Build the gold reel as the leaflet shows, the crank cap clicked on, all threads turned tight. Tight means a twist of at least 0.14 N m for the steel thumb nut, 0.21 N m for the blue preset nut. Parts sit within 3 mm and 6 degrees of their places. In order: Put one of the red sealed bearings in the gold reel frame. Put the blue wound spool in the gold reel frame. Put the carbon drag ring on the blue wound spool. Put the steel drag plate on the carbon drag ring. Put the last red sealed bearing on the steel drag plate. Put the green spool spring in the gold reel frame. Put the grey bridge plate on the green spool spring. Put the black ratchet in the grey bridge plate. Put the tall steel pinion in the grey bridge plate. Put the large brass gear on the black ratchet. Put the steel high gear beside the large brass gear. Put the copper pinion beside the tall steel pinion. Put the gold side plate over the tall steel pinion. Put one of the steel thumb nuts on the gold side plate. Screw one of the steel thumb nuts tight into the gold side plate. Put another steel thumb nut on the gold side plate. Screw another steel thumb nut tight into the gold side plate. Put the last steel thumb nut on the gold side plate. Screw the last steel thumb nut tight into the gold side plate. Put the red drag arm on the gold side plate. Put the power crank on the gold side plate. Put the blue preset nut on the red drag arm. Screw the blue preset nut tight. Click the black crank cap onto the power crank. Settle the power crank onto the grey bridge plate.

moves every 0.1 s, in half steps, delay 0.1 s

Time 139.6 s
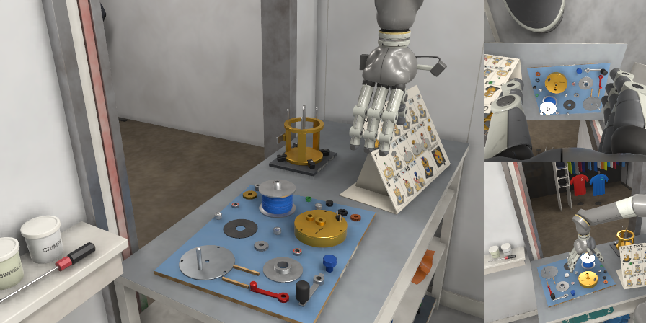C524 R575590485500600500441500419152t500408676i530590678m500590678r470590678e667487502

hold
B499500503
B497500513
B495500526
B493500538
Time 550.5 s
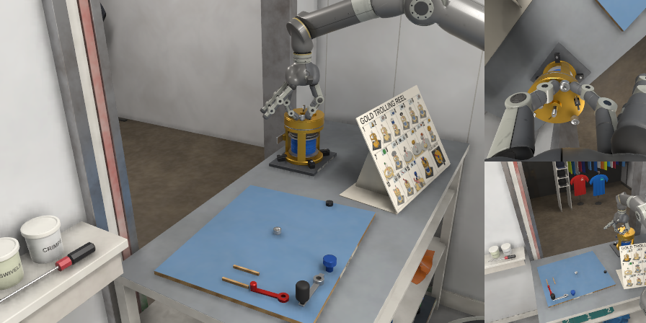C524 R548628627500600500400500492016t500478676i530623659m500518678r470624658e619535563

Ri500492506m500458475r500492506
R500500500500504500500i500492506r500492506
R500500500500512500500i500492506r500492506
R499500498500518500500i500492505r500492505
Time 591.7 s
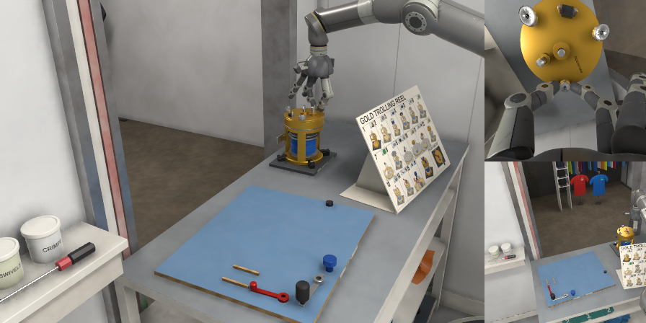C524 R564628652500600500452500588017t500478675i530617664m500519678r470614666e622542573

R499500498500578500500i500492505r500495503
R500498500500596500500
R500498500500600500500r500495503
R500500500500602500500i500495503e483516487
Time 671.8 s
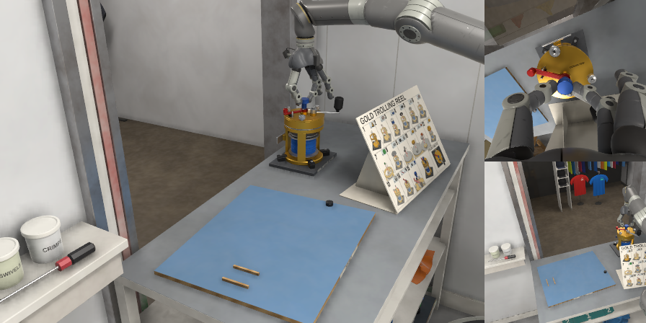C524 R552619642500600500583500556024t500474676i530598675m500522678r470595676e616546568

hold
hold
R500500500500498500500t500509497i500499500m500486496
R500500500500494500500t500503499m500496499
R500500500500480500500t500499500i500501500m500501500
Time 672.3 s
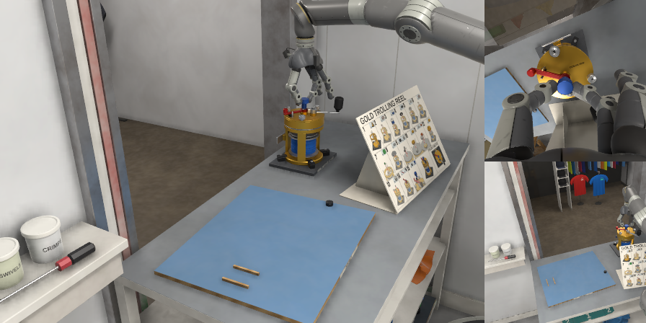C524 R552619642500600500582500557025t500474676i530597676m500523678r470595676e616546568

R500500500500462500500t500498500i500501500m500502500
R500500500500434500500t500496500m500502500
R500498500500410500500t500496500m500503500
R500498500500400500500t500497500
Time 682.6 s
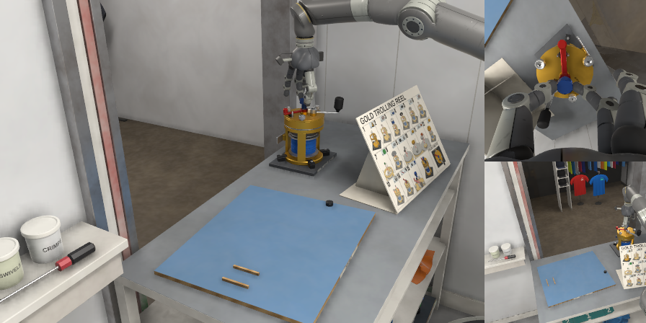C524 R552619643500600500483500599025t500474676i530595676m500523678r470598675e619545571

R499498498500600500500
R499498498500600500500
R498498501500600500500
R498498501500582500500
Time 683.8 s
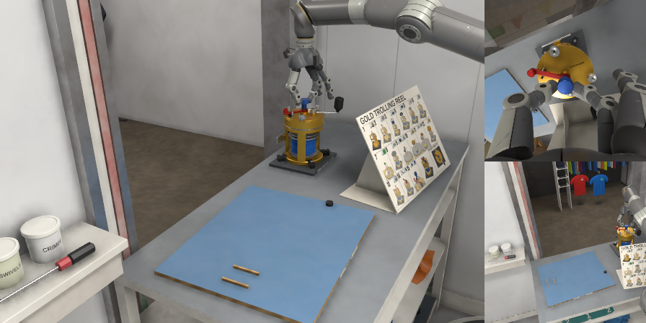C524 R552619642500600500583500556025t500474676i530594676m500523678r470594676e616546568

R501498502500460500500t500497500m500502500
R501500502500434500500t500496500m500503500
R501502502500410500500t500495500i500507497m500504500r500507497
R500502500500400500500t500497500i500516491r500515492
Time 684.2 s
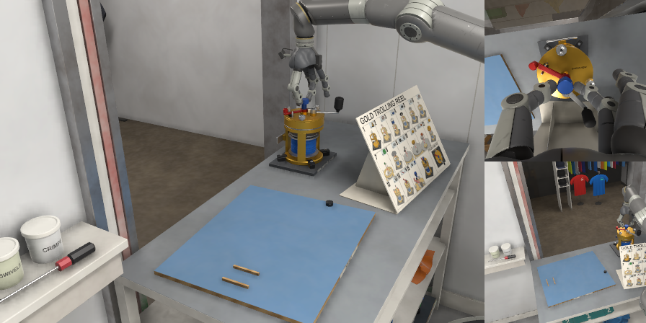C524 R551618643500600500562500578031t500472676i530594676m500526679r470594676e617546569

R500500500500398500500i500517491m500502499r500522488
R502500499500398500500i500516490r500519488
R502500499500398500500i500514490r500514490e503496505
R500500500500398500500i500511491r500508493
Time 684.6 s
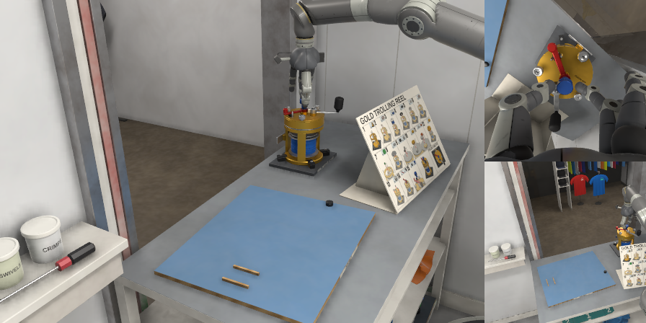C524 R551619642500600500489500599037t500469676i530613666m500529678r470616665e619544570

R500500500500398500500r500505495
R501498502500400500500r500503497
R500498500500400500500i500502498
R500500500500398500500
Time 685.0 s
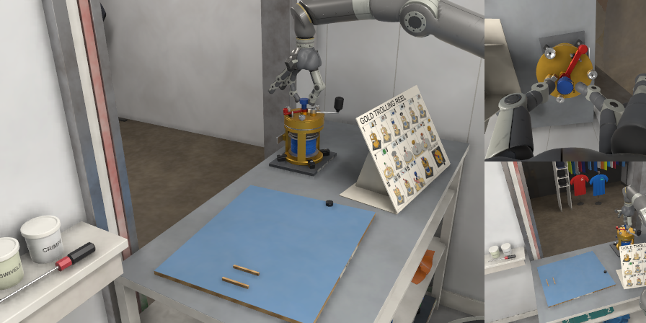C524 R551619642500600500422500563037t500469676i530623658m500530678r470623658e621543572

R500500500500398500500
R500500500500400500500
R500500500500400500500
R500500500502400499500
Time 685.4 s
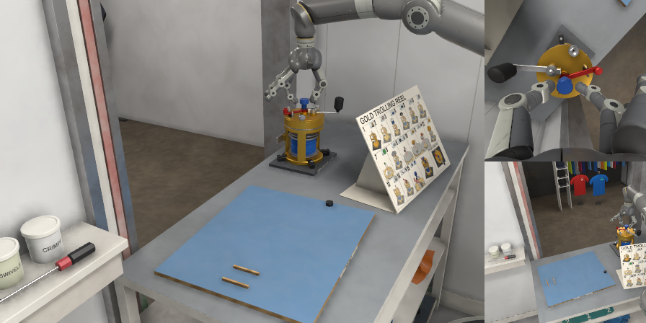C524 R551619642499600500401499490037t500469676i530624657m500530678r470624657e623542574

R500498500502398499500
R502500499499412498500
R502500499499452498500
R500502500500486500500
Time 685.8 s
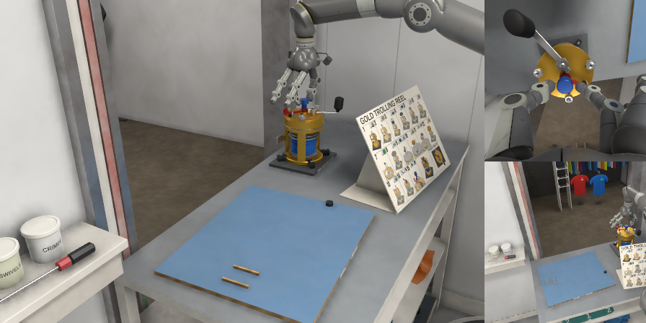C524 R551619642500600500434500425037t500469676i530625657m500530678r470625657e624542576

hold
hold
Rt500505500m500496500
hold
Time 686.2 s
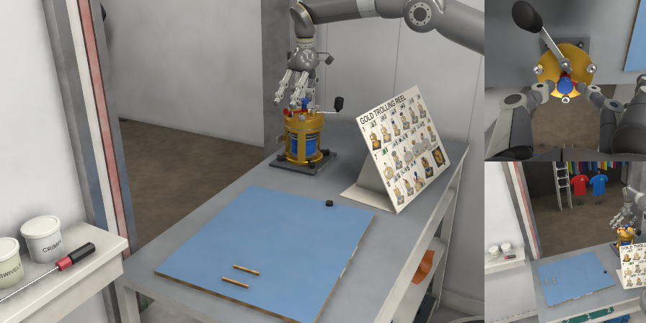C524 R551619642500600500439500421037t500469676i530625657m500529678r470624657e624542576

Rt500505500m500496500
Rt500505500m500496500
Rt500500499m500496500
Rt500499500m500500501
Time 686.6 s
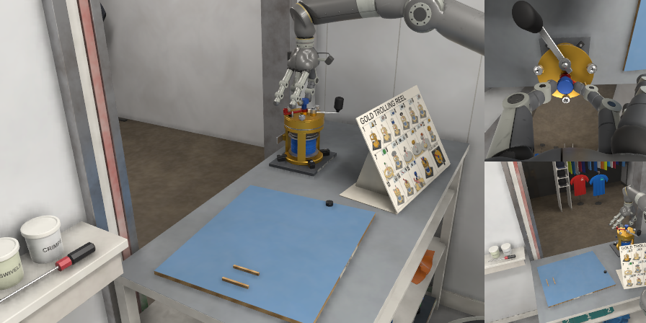C524 R551619642500600500438500421028t500473676i530625657m500525678r470624657e624542576

Rt500504499i500499501m500496499r500499501
Rt500509498i500495505m500491497r500495505
Rt500512497i500493506m500486495r500493506
Ri500493506r500493506
R500498500500506500500i500492506m500486495r500492506
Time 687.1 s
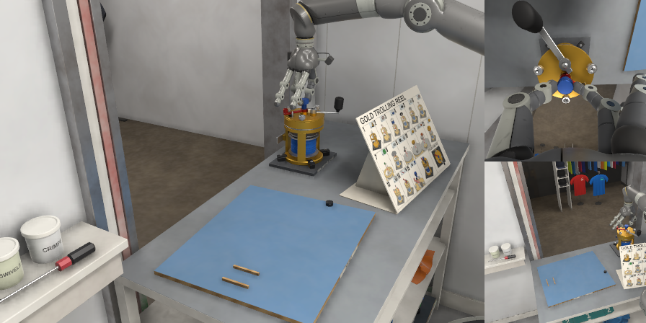C524 R551619643500600500438500421025t500475676i530619662m500524678r470619662e624542576

R499498498500528500500i500492506r500492506
R499498498500552500500i500492506r500492506
R499498498500576500500i500492505r500492505
R499498498500594500500i500492505r500492505
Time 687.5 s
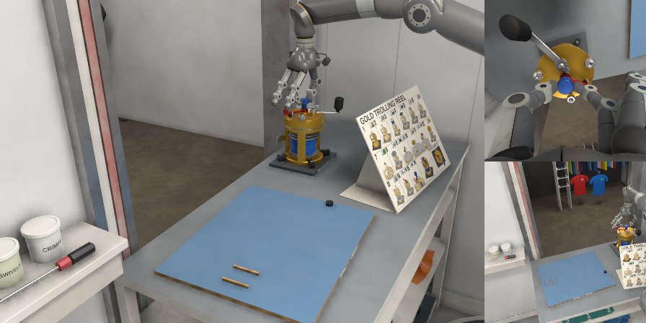C524 R551619643500600500419500442025t500475676i530610668m500523678r470610668e624542576

R499498498500600500500
R500498500500600500500i500494503r500494503
R500498500500600500500e489502486
R499498498501600502500i500496502r500496502
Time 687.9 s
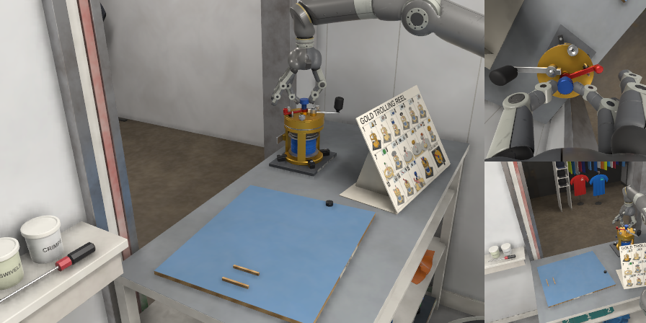C524 R552619643500600500401500514025t500475676i530602673m500523678r470602673e622543574

R499498498501602502500i500495502r500495502
R499498498500602500500
R498498501500600500500
R498498501500600500500i500498501r500498501
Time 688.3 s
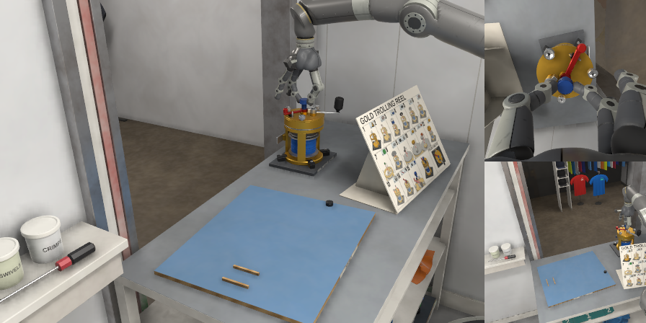C524 R552619642500600500440500580025t500475676i530596676m500523678r470596676e620543572

R500498500500600500500
R500498500500600500500
R500498500501600502500
R498498501501600502500
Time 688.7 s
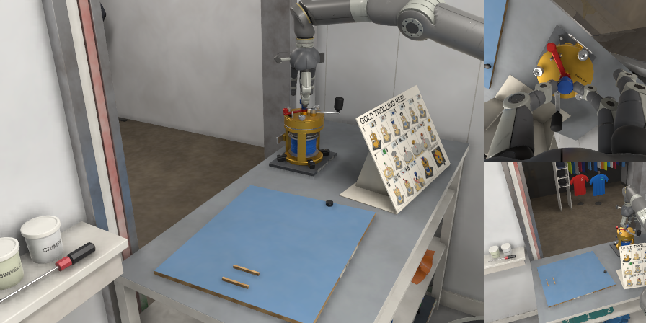C524 R552619642500600500512500599025t500475676i530595676m500523678r470595676e618545570

R498498501500600500500
R500498500500600500500
R500498500500582500500
R500498500500540500500
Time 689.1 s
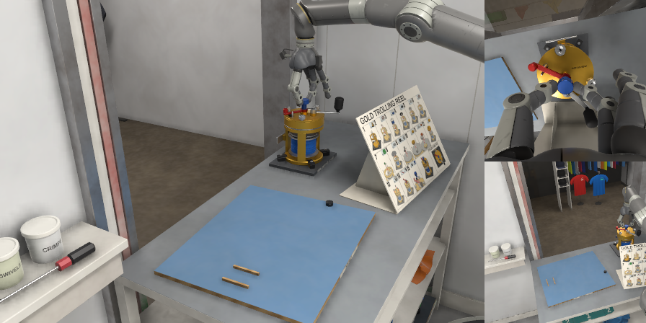C524 R552619642500600500577500564025t500475676i530595676m500524678r470595676e617545568

R501498502500510500500
hold
hold
R500498500502498499500t500506498m500492498
R500498500502494499500t500501500m500499500
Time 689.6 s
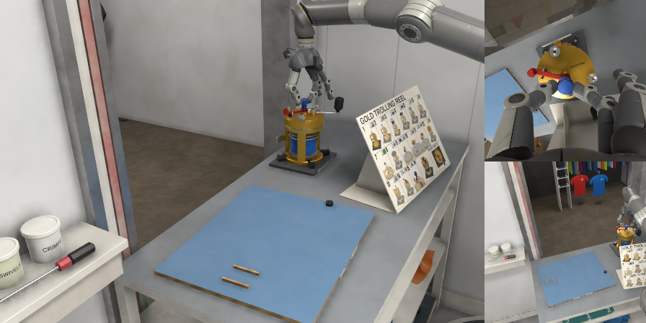C524 R552619642500600500583500556025t500475676i530595676m500524678r470595676e616546568

R501498502500480500500t500499500m500501500
R501498502500460500500t500497500m500502500
R501500502500434500500t500496500m500503500
R500500500500410500500t500496500m500504500
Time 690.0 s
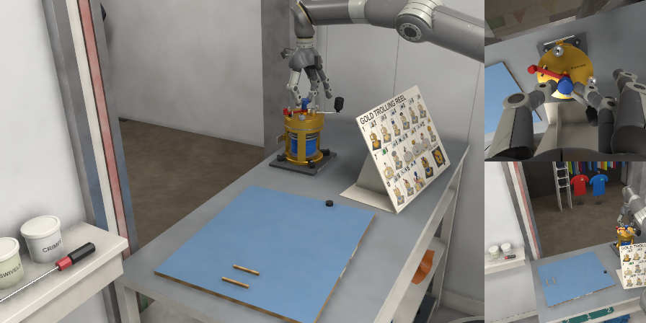C524 R551619643500600500573500569029t500473676i530595676m500526678r470595676e617545568

R500502500500400500500m500502500e505498504
R500502500500400500500i500511494r500511494
R501500497500398500500i500517491r500517491
R502498499500398500500i500517490r500519488
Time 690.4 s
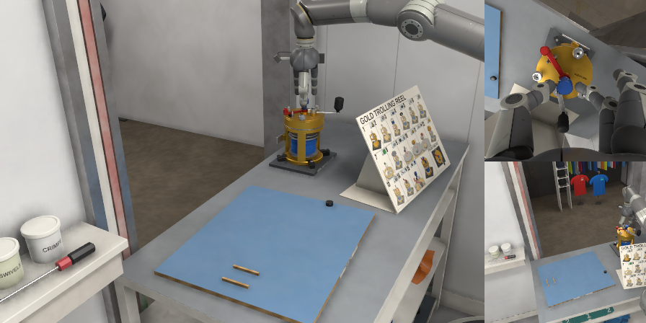C524 R551619643500600500509500600036t500469676i530597675m500529678r470597675e618545569

R500500500500398500500i500516489m500501500r500516489
R500500500499400498500i500513490r500513490
R500500500499400498500i500510492r500509493
R500500500500398500500r500505496
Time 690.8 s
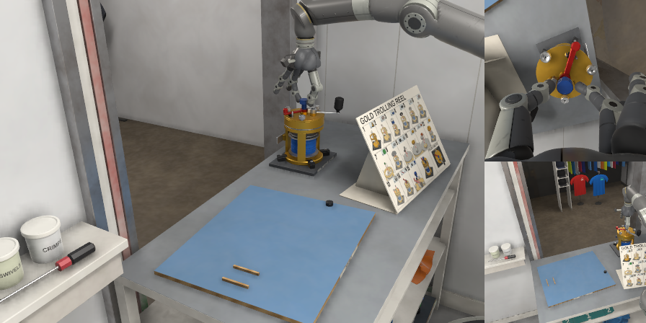C524 R551619643500600500436500577037t500469676i530619662m500529678r470619661e620543572

R500500500500398500500
R500500500500400500500i500502499r500501499
R500500500500400500500
R502498499500400500500
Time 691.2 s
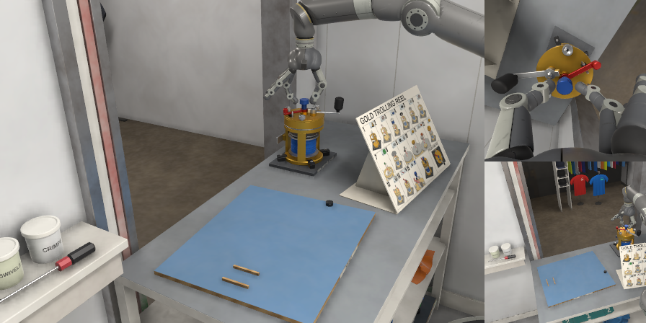C524 R551619642500600500400500509037t500469676i530624657m500529678r470624657e622543574

R500498500500398500500
R500500500500398500500i500501499
R500502500500412500500
R500500500500452500500
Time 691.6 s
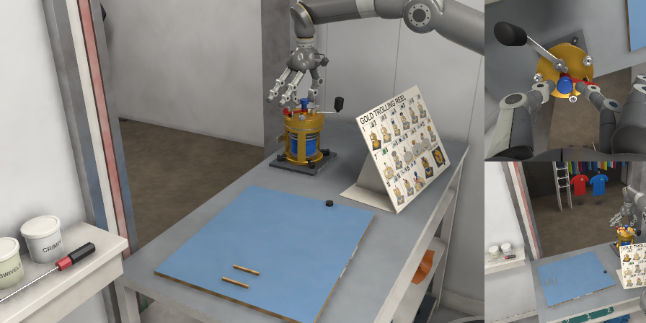C524 R551619642500600500423500436037t500469676i530624658m500529678r470624657e624542576

hold
hold
Rt500503500m500498500
R502500499500500500500t500507500m500494500
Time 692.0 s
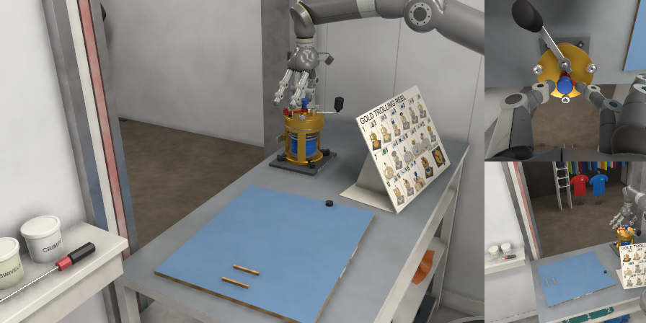C524 R551619642500600500438500421037t500469676i530623658m500529678r470624657e624542576

hold
Rt500506500m500494500
Rt500501499m500494500
Rt500505498i500501499m500494498r500499501
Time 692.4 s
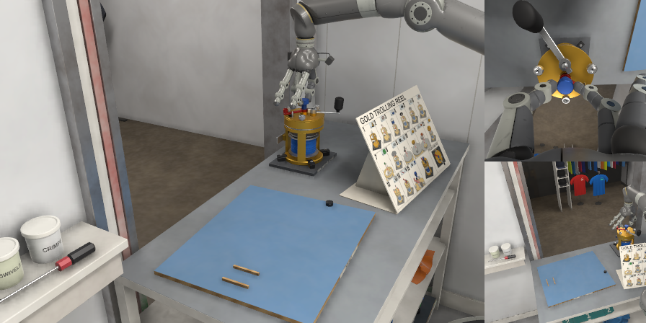C524 R552619642500600500439500421027t500474677i530623658m500525679r470624657e625541576

Rt500509497i500498502m500489496r500494505
Rt500513496i500493505m500485494r500493506
Rt500512496i500491507r500492506
R500498500500516500500i500491507r500492506
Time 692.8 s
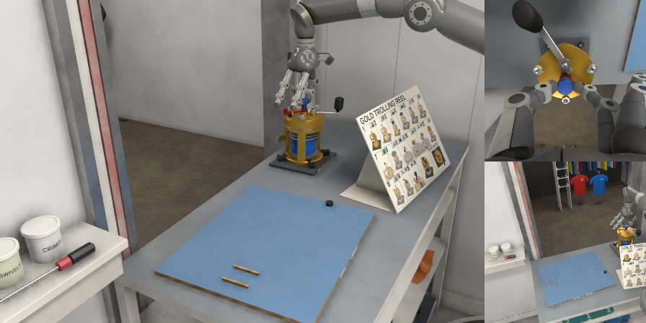C524 R552619642500600500438500421025t500475676i530617664m500523678r470619662e625541576

R500498500500540500500i500496503r500492506
R500498500500566500500i500498501r500492505
R500498500500588500500r500492505
R499498498500598500500r500492505
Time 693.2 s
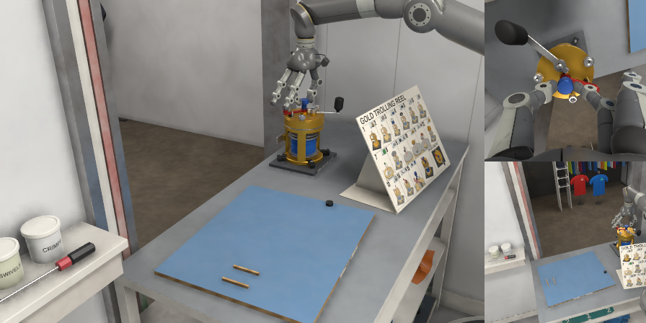C524 R552619642500600500414500450025t500475676i530607671m500523678r470609669e624542576

R499498498500600500500i500502498r500492505e486502485
R500498500500600500500r500492504
R500498500500600500500
R500498500500600500500r500495502
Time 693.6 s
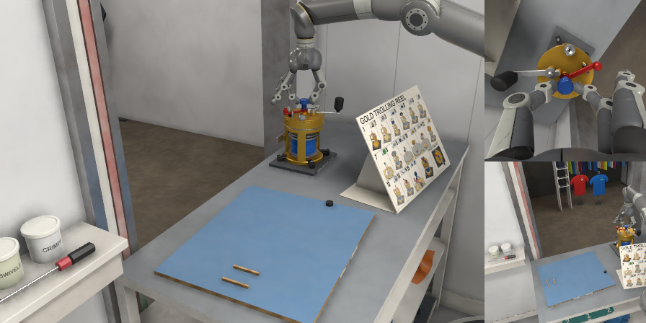C524 R552619642500600500403500524025t500475676i530602674m500523678r470599674e622542573

R500498500500600500500
R500498500500600500500
R500498500500600500500
R500498500500600500500
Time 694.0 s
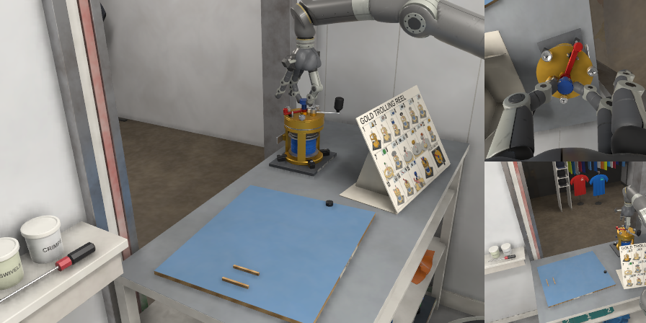C524 R552619642500600500447500585025t500475676i530602674m500523678r470596676e620543571

R500498500500600500500
R500498500500600500500
R500498500500600500500
R500498500500600500500
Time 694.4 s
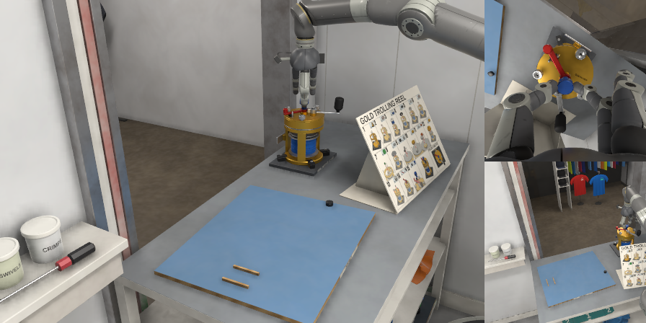C524 R552619642500600500521500598025t500475676i530602674m500523678r470596676e618544570

R500498500500600500500
R500498500500596500500
R500498500500562500500
R500498500500524500500
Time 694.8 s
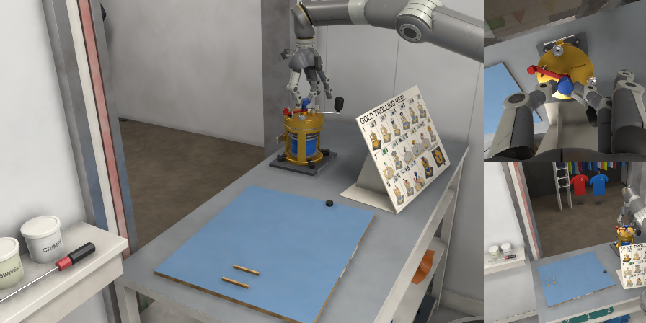C524 R551619642500600500580500559025t500475676i530602674m500523678r470596676e616546568

hold
hold
R500498500500496500500t500508497i500506497m500488496r500499501
R500498500500492500500t500503499i500502499m500495499r500499500
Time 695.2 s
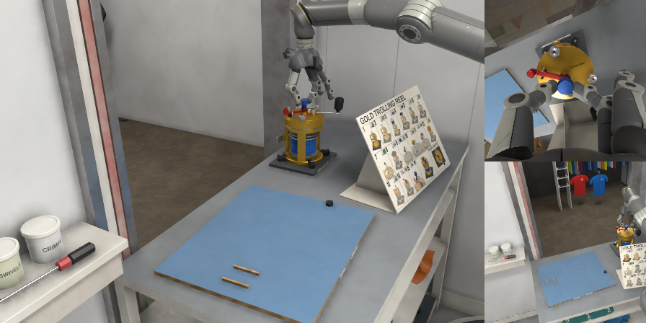C524 R551619642500600500583500556025t500475676i530602674m500523678r470596676e616546568

R500498500500480500500t500499500i500499500m500501500r500500499
R500498500500462500500t500498500m500502500r500501500
R501498502500434500500t500497500i500498501m500503500r500501500
R503500501500410500500t500496500i500497502m500503500
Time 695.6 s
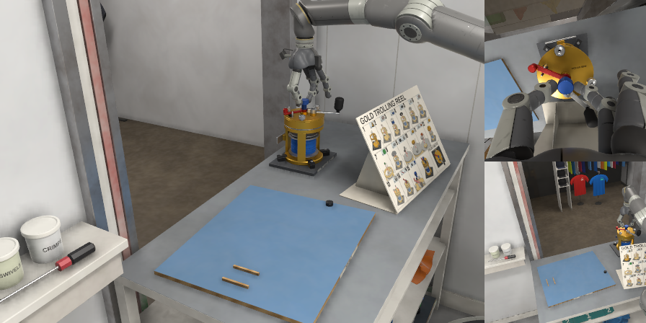C524 R551619642500600500568500573029t500473676i530602674m500526679r470596676e617546568

R502502499500400500500t500495500i500508495m500503500r500513493
R500502500498398501500t500497500i500514490r500519489e505498504
R500500500500398500500i500516489r500519488
R500500500500398500500i500513490r500515489
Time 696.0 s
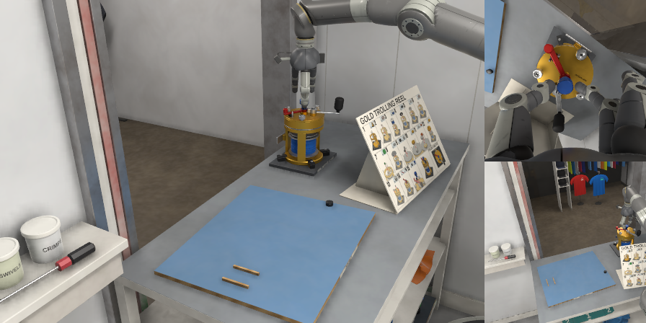C524 R552619643500600500499500600037t500469676i530611668m500529679r470610668e618544570

R499498498500400500500i500510492r500511492
R500498500500400500500r500507494
R500500500500398500500
R500500500500398500500i500505496r500502498
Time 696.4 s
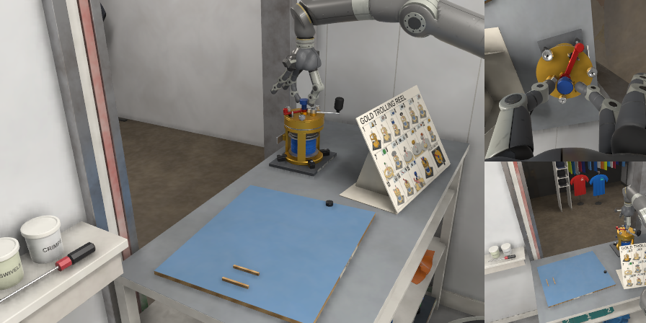C524 R551619642500600500429500570037t500469676i530621660m500529679r470623658e620543571

R500500500500400500500
R500500500500400500500i500502498
R500500500500398500500
R500498500500398500500
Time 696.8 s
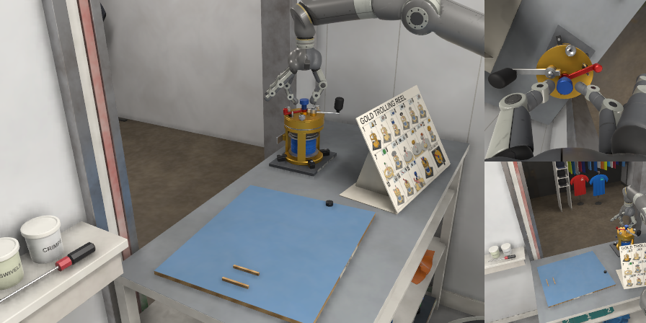C524 R551619642500600500400500500037t500469676i530624657m500529679r470624657e622542573

R500498500500400500500
R502500499500400500500
R502502499500412500500
R500500500500450500500
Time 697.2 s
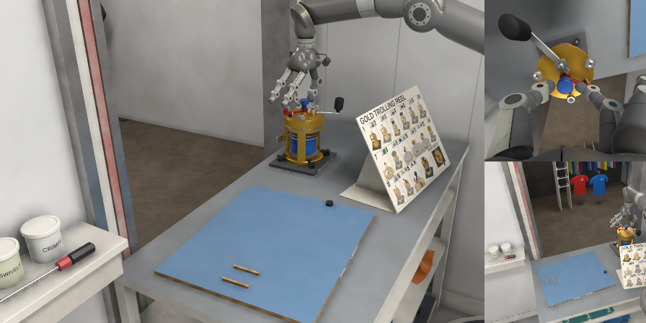C524 R552619642500600500428500430037t500469676i530625657m500529679r470624657e624541576

hold
hold
Rt500503499m500497499
Rt500506499m500494499
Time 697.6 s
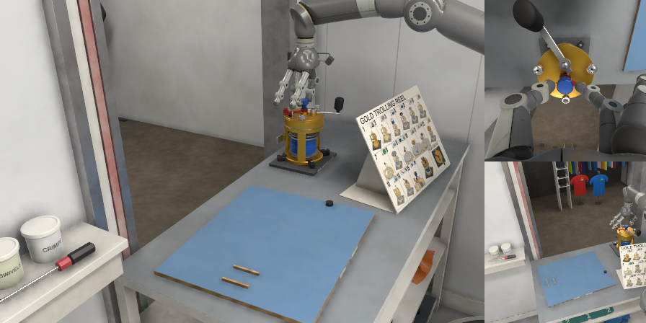C524 R551619642500600500439500421037t500469676i530625657m500529679r470624657e624541576

Rm500494500
Rt500505500m500495500
Rt500500501m500499500
Rt500503499i500498502m500494498r500498502
Rt500507498i500493506m500489496r500494505
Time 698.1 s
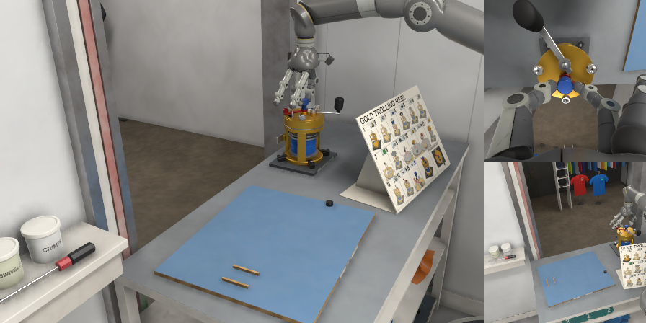C524 R551619642500600500438500421028t500473676i530625657m500524678r470624657e624541576

Rt500509497m500485495r500493506
Rt500509497i500492506m500486495r500492506
R500500500500516500500t500510497i500492506m500485495r500492506
R500500500500540500500i500492506r500492506
